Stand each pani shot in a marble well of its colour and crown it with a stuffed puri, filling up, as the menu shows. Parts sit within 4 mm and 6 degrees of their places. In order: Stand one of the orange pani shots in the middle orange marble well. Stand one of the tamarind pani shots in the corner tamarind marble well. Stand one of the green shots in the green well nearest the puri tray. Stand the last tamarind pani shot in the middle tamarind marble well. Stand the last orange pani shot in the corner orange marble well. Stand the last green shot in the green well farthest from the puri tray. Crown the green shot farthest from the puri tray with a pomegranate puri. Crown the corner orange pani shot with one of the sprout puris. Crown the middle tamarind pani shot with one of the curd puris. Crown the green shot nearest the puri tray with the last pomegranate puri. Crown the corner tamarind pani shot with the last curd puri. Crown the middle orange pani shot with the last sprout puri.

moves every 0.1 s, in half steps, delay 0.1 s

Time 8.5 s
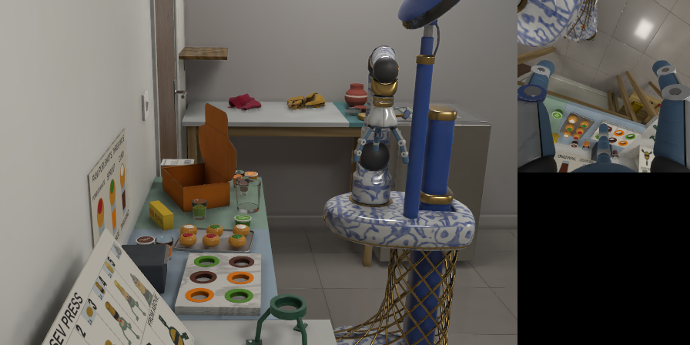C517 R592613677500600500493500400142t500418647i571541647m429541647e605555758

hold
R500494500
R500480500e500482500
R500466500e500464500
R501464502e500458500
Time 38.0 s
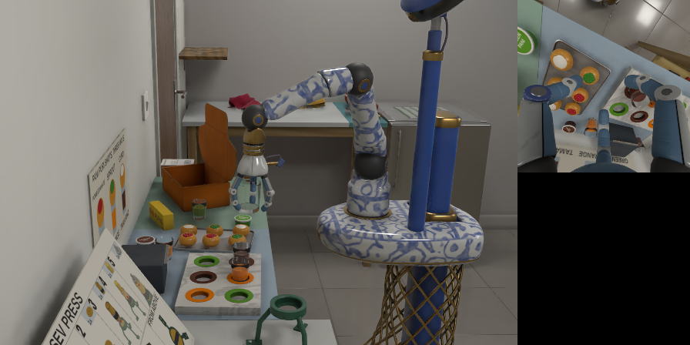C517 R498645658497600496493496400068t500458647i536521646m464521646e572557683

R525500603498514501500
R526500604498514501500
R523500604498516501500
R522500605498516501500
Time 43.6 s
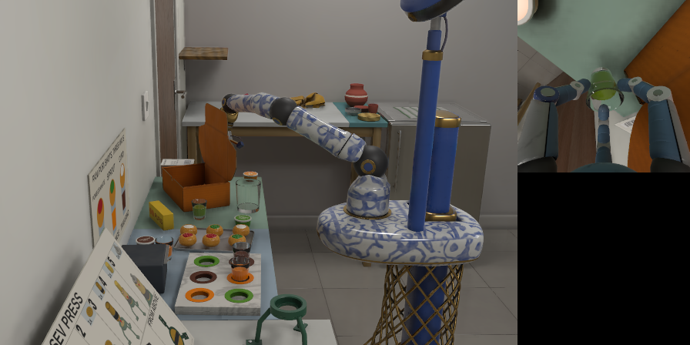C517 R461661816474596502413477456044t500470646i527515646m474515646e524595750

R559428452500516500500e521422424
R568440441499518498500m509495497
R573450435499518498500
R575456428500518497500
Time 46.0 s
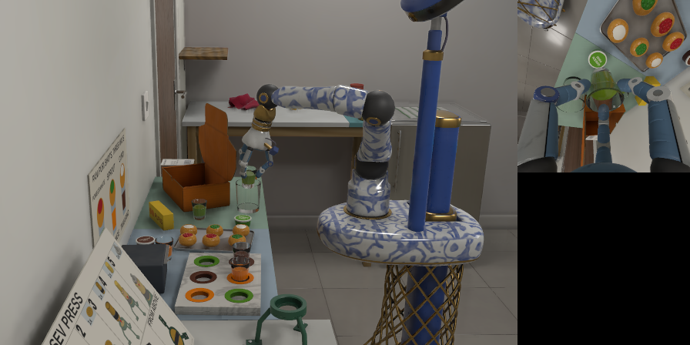C517 R493633694477597511403478490044t500470646i526515646m475514646e583573657

R461498396500484500500
R458498396498482501500e480522486
R457498397498482501500
R457498397498480501500
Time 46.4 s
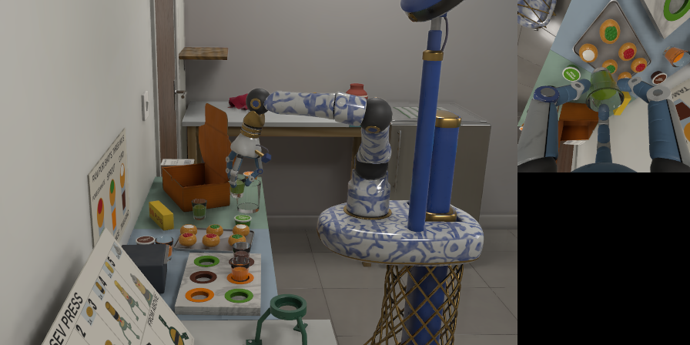C517 R485633671476597509405478478044t500470646i527515646m475515646e581577653

R457498397498480501500
R457498397498478501500e461526491
R458500396498476501500e457530493
R461508396498476501500e454530495
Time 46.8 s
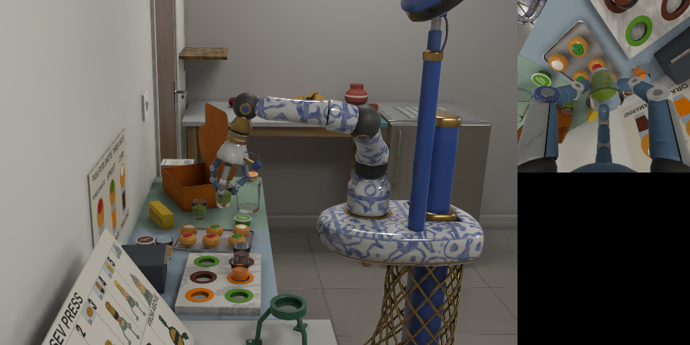C517 R476633649475597505409478464044t500470646i527515646m475515646e573582652

R463520402498478501500t500509497i489494497m508495498e452534496
R469548415498480501500e461540491
R477576430498484501500e473544487
R484586453497488503500e487542482
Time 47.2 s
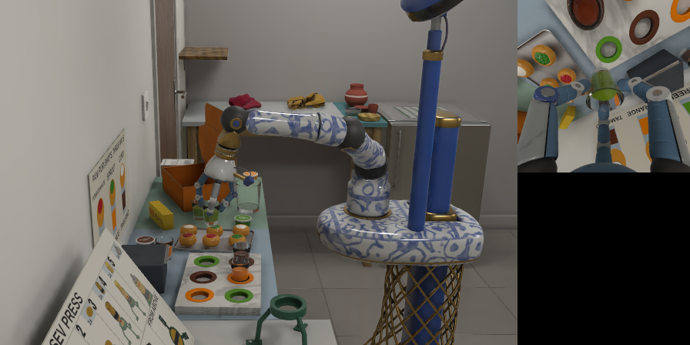C517 R469641629475597502416479451044t500470646i526515646m474515646e563590650

R491586471496492501500e497540481
R495566485e500528487
R498542494500498500500
R500518500
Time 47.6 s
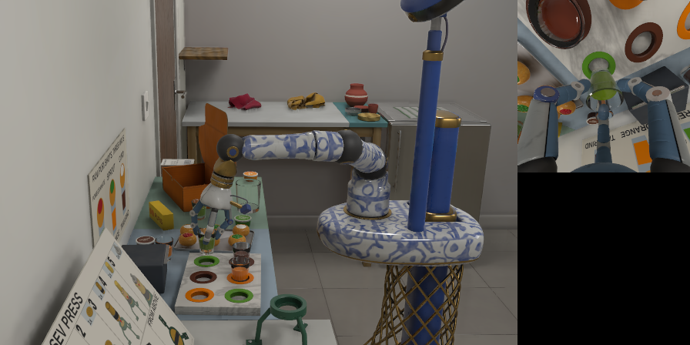C517 R467657623474597499418478447044t500470646i526515647m474515646e561599647

R500504500
hold
hold
hold
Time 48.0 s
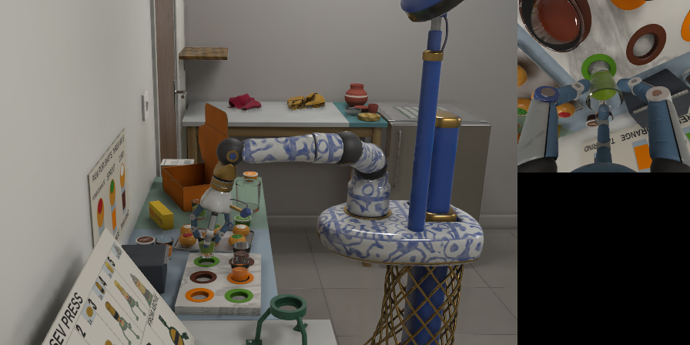C517 R467659623474597499418478447044t500470646i526515647m474515646e561600647

hold
R500510503
R500522503
R500528503
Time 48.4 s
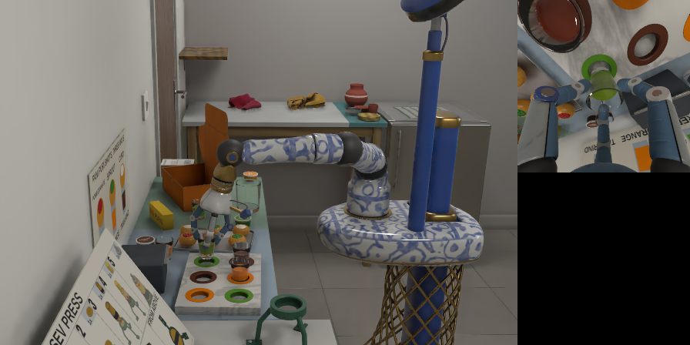C517 R467660623474597499418478447044t500470646i526515647m474515646e561600646

R500526503
R501520502
R500514500t500506498i493495497m507496498
R500506500t500502499i497498499m502499499
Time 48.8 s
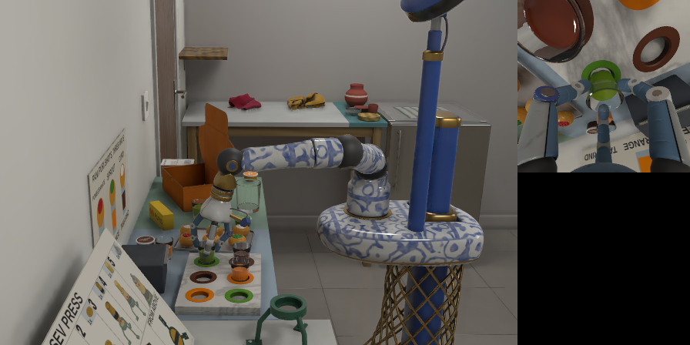C517 R467666624474597499418478447044t500470646i526515647m474515646e562602646

R500502500t500499500i501500500m499500500
R500502500t500499500i501501500m499501500
R500504500t500498500i502501500m499501500
Rt500497500i502501500m498501500
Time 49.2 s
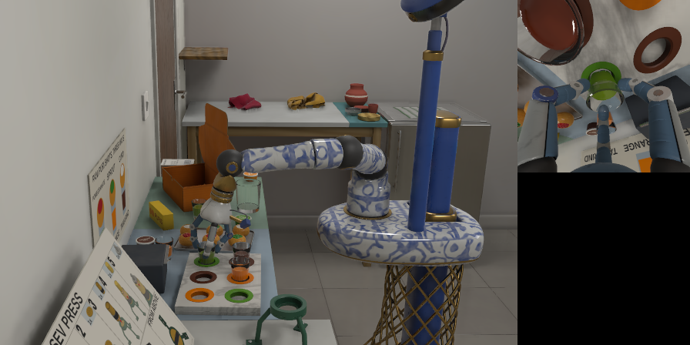C517 R467666624474597499418478447047t500469646i528516647m473515647e561602645

Rt500494500i505503500m495503500
Rt500491500i508504500m491505500
Ri507504500
R501498502t500495500m495503500
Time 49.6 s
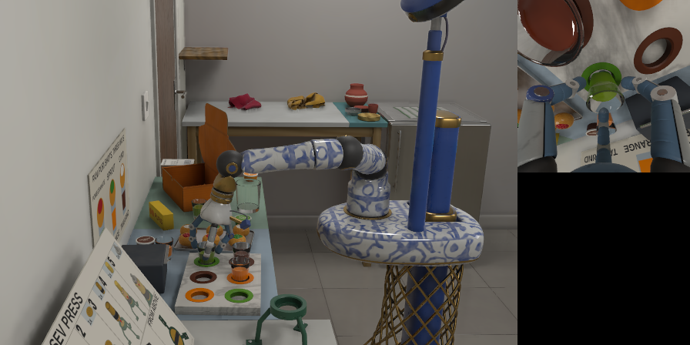C517 R467667623474597499418478447061t500461646i533519647m467519647e561602645

R501484502
R501468502
R509444511e510476505
R521422521500500497500e518462508
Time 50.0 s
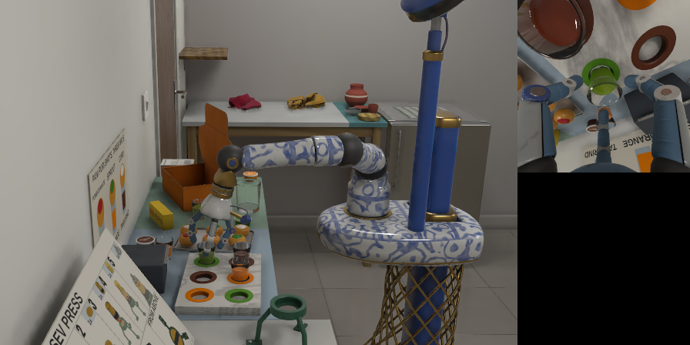C517 R467662624474597499418478447068t500458646i536521647m464521647e562601646

R537420537500500494500e529450512
R549432550499500490500e536446514
R561450561501500486500
R569466568503500485500
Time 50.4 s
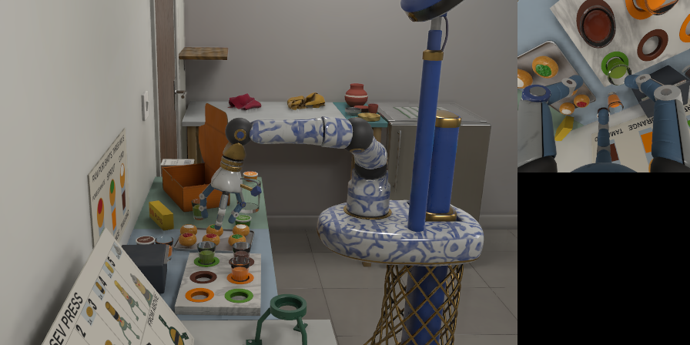C517 R476646633479598498417481447068t500458646i536521647m464521647e568590648

R571486571503500485500
R570502569503500485500e545468512
R554512554502502487500
R536516535
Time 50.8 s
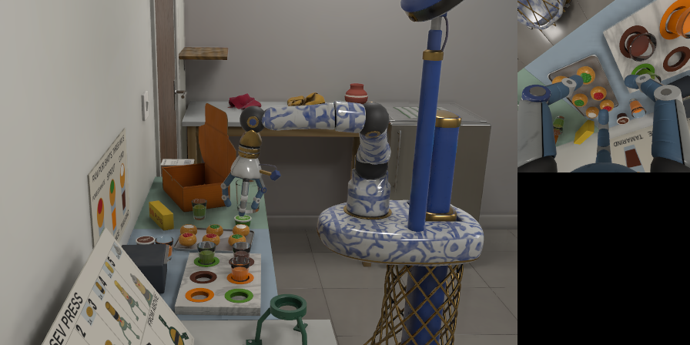C517 R491644647489599499416490447068t500458646i536521647m464521647e579580652

R517512520502500496500
hold
hold
R500500500
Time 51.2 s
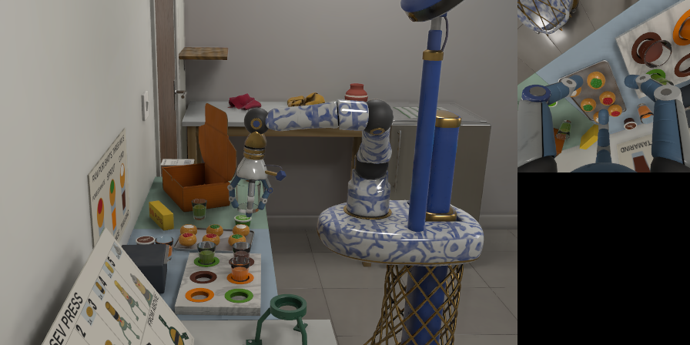C517 R495646651491600499416492447068t500458646i536521647m464521647e582579652

hold
B501503500
B504511500
B507520500
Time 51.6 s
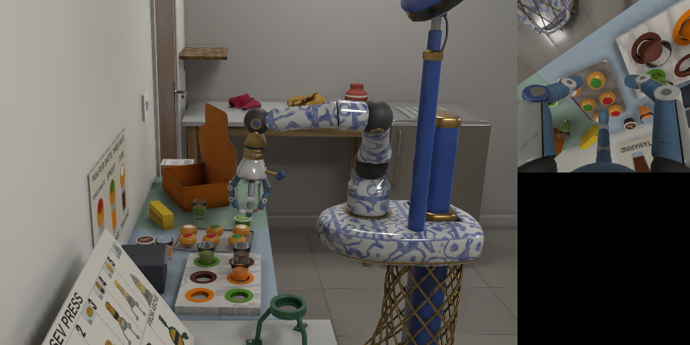C517 R495645650491600500416492447068t500458646i536521647m464521647e581579652

B509528500
B512535500
B515542500
B516547501
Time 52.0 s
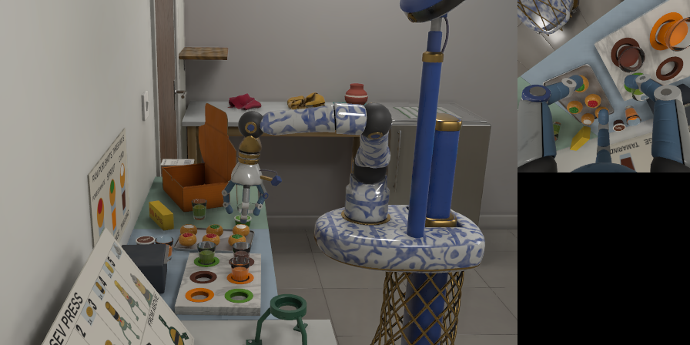C517 R491645636491600500416492447068t500458646i536521647m464521647e578579640

B517551501
B518554500
B519554500
B519554500
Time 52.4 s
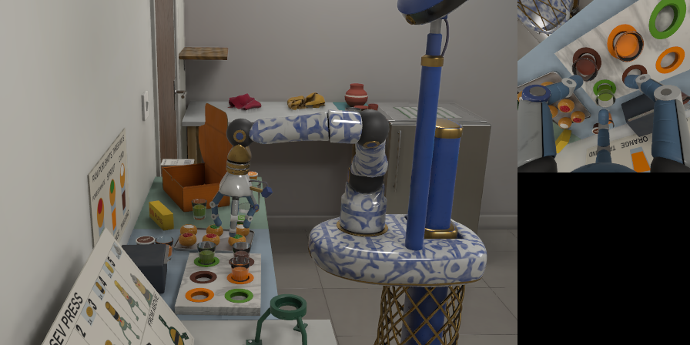C517 R483646613491600500416493447068t500458646i536521647m464521647e571579618

B517551500
B516548500
B514543501
B512535501
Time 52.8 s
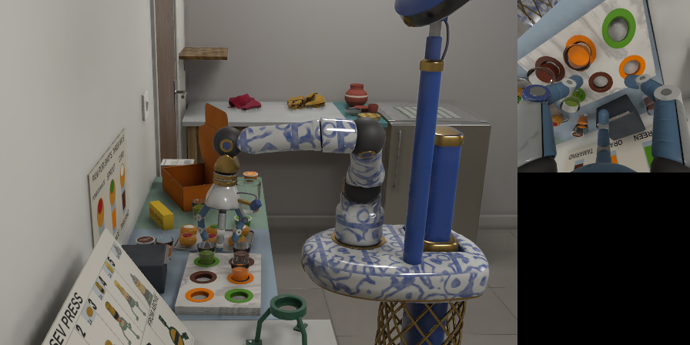C517 R477646590491600500416493447068t500458646i536521647m464521647e564579594

B510529500
B507520500
B504511500
hold
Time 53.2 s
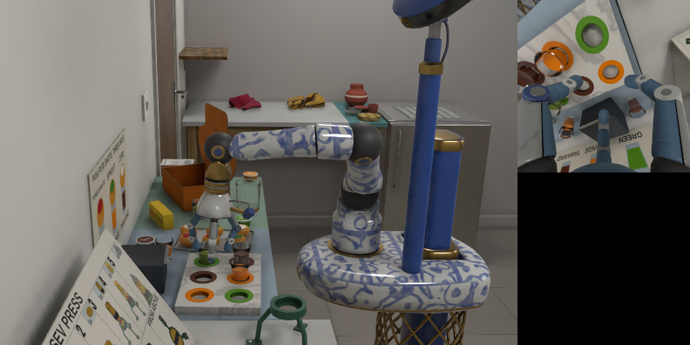C517 R473646579492600500416493447068t500458646i536521647m464521647e560579581

hold
hold
hold
R485500497
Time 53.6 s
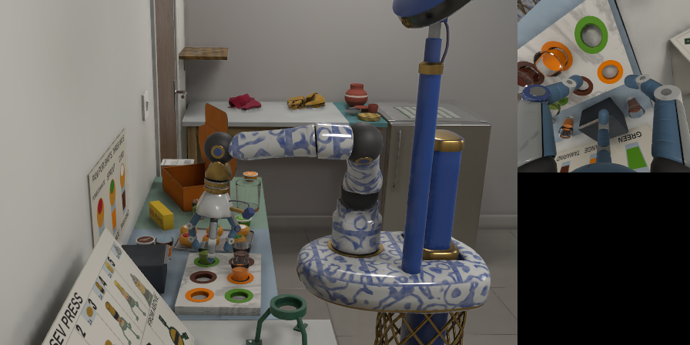C517 R473646579491600500416493447068t500458646i536521647m464521647e560579580

R466498495
R440500491
R419500488e420530503
R406504489e409540507
